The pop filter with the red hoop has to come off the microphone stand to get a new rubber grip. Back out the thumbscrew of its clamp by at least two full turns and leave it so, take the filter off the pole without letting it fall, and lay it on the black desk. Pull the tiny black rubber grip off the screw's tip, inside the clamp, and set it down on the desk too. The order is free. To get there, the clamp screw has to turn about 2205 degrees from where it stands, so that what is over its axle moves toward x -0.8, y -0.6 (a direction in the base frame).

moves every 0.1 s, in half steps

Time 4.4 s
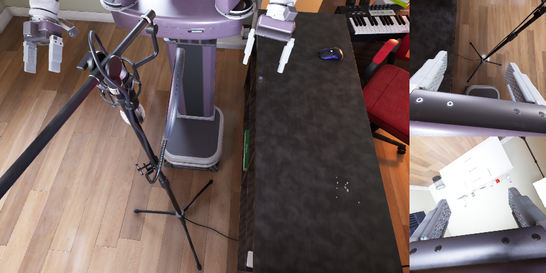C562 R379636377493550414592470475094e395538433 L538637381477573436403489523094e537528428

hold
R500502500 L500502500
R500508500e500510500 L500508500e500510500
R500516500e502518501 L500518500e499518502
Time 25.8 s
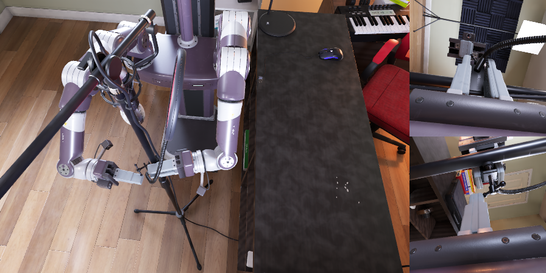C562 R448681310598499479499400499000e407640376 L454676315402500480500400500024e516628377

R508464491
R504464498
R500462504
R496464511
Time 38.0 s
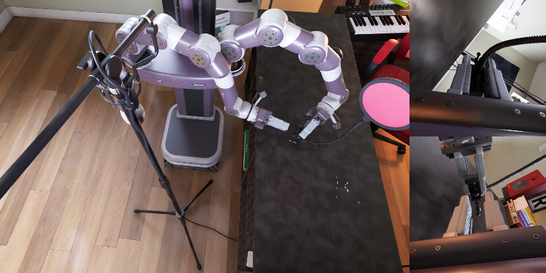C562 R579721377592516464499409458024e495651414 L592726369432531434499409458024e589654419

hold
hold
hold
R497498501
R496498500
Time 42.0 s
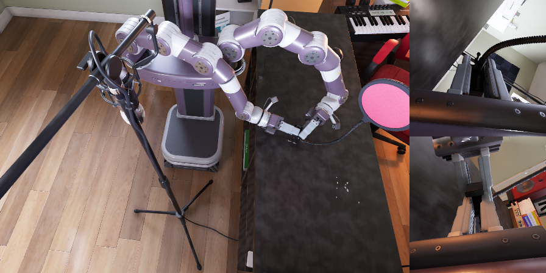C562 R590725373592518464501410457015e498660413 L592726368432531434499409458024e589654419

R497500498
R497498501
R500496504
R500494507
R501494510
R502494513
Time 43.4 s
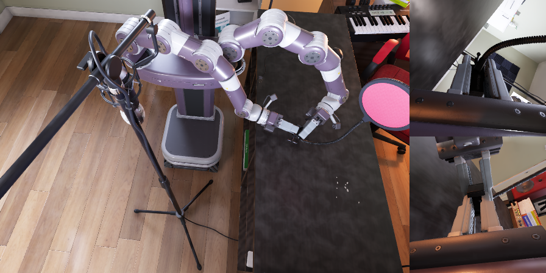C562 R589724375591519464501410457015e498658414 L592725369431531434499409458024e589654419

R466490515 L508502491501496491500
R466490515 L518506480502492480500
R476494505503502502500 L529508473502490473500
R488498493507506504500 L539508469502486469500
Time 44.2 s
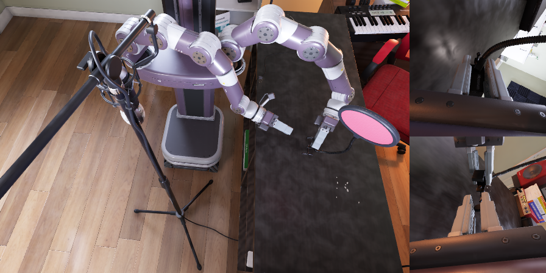C562 R582723373587530460503416446015e496650414 L608729357461557428471418450024e585646416

R490504481517512510500 L551496476503484467500
R491504483517512510500 L553494480504484465500
R489502482518512508500 L553490484504484465500
R488502484517512507500 L552488486505484468500
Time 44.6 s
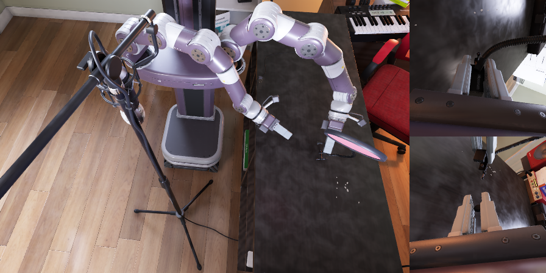C562 R580725369580541457503424435015e495646414 L619729353485567427458429443024e582642414

R487504483516512509500 L553486489505484468500
R486506485517512510500 L552484493505484468500
R487506486518512508500 L550482497506484469500
R486508488517512507500 L550480501509484468500
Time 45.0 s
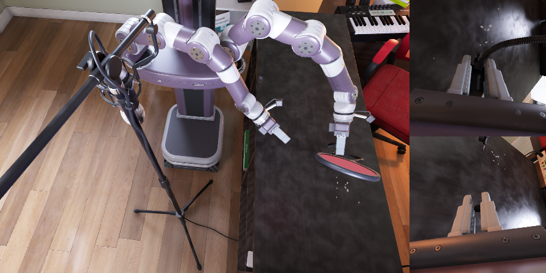C562 R578726365573552456502434425015e494644413 L631726351510572432450444434024e578638413

R484510488518512508500 L549480507511484469500
R485510489518512508500 L546480513512482472500
R486510492518512508500 L543480518513482473500
R486512492517512507500 L537482524517482475500
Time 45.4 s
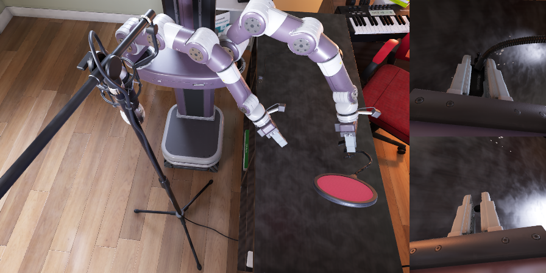C562 R575729363566562457498445417015e494643412 L641723354535575443449464422024e574635411

R485512494518510506500 L530484531519482479500
R487512495520510505500 L526488538523482481500
R488512497520510505500 L518490545525482484500
R489512498520508505500 L509494549527484490500
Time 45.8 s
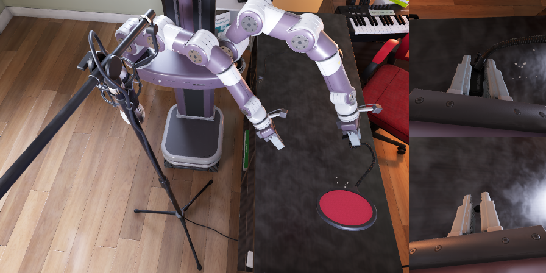C562 R573732362560570462493457410015e493644410 L646722363551578464457487411024e572630409

R490514501520508505500 L498498552528484495500
R490514501521508503500e488530497 L487502555531484499500
R491514504521506503500e485534498 L474506557530486504500e513474485
R492510507522506501500 L462508559532488509500
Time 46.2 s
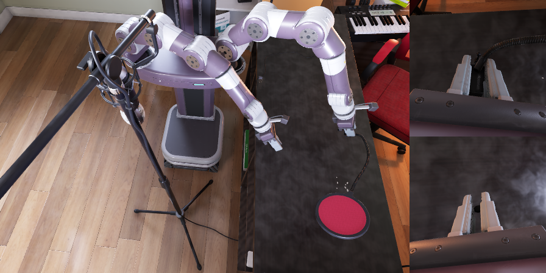C562 R572736362556578471489472405015e491649409 L644723375554583489467509406024e574621405

R495510509522504499500 L451510557530490515500
R501506510522502499500 L446512554528492519500
R503508511522502499500 L437518549526494522500
R503508511520502498500 L430518545524494526500
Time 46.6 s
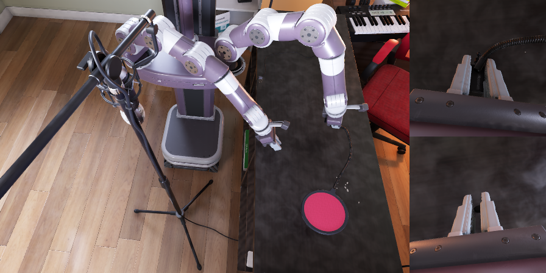C562 R572738364556581483486488402015e490653407 L632726386543590512470527408024e573617402

R503508511516502496500 L431516539522496526500
R506508510514502496500 L435516532519498527500
R504510509513500498500 L445516524515498522500
R503508506508500498500 L455516518511498518500
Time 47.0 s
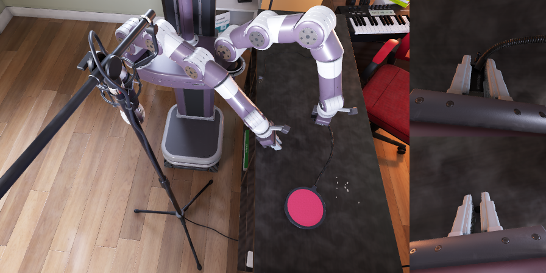C562 R574741366558581491485499401015e490657405 L619729392527593526466534412024e573617400

R500510504504500498500 L473518510508498509500
R498514503 L491522504505500503500
R497514501 L499522502503500499500
R499510502 L499516502
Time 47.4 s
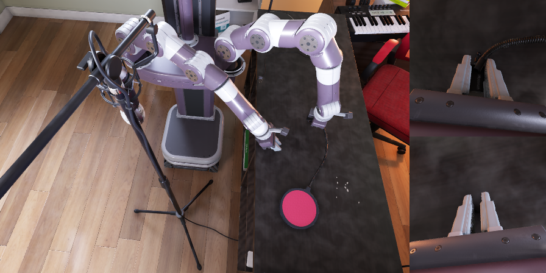C562 R574744366558581491485500401015e490661405 L618734392524592530466537414024e574621397

R498508503 L498506503
R498508503 L498502503503500499500
R496510502
hold
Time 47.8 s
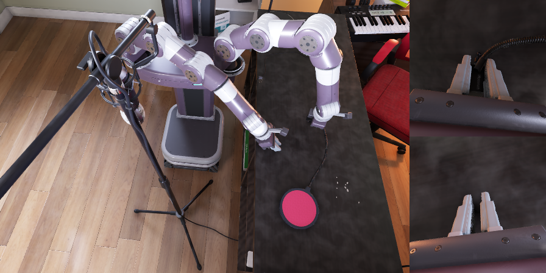C562 R574744366559580491485500401015e491662405 L617734392524592530466537414024e574621397

hold
R496504502501500503521 L499500502501500498526
R496500502 L499498502
R496498502
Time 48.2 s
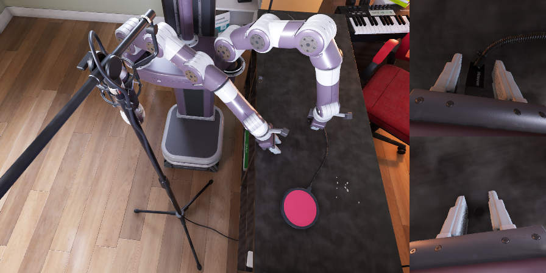C562 R574744365558581492485501401036e491661404 L617734392525592530466537414050e574621397

R497494505 L499492502
R493472505 L493470496
R486448504 L485446489
R467432504 L480426482
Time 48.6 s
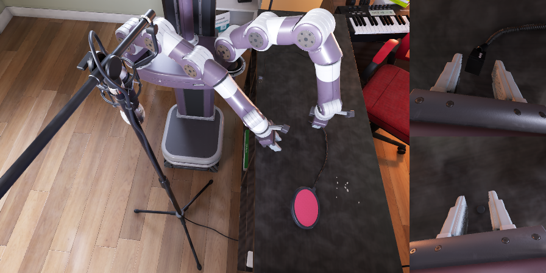C562 R572737366558581492485500401036e490655405 L616727391525592530466538414050e571617398

R452430507 L478418478
R452436507 L479422481
R459448507 L483436486
R476470505 L493462492
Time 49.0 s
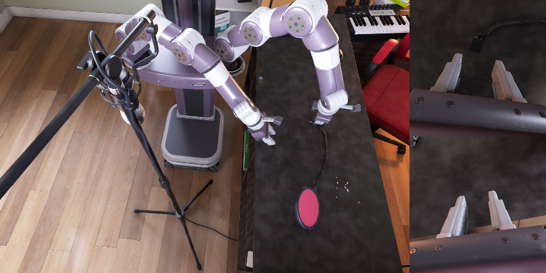C562 R563724367558581491485500401036e483640407 L612712386525592530466538414050e563608400

R491488504 L497488498
hold
hold
hold
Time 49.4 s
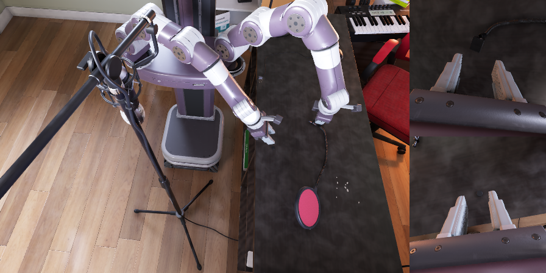C562 R563724367558581492485500401036e482638407 L612712386525592531466538414050e562607400

hold
hold
L498498503
R496498502
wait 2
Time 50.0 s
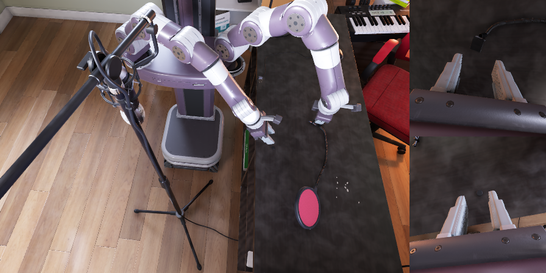C562 R562724367558581492485500401036e482638407 L612712386525592531466538414050e562607400

R499498502
hold
hold
hold
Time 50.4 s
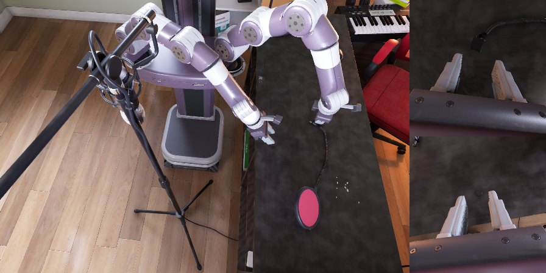C562 R562724367558581492485500401036e482638407 L612712386525592531466538414050e562607400

hold
hold
hold
hold
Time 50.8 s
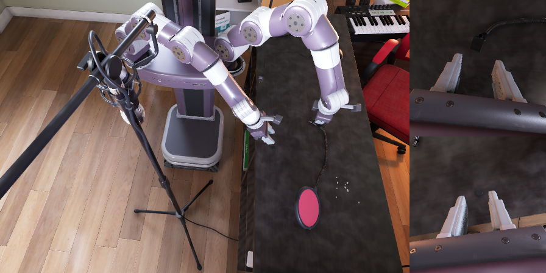C562 R562724367558581492485500401036e482638407 L612712386525592531466538414050e562607400

done
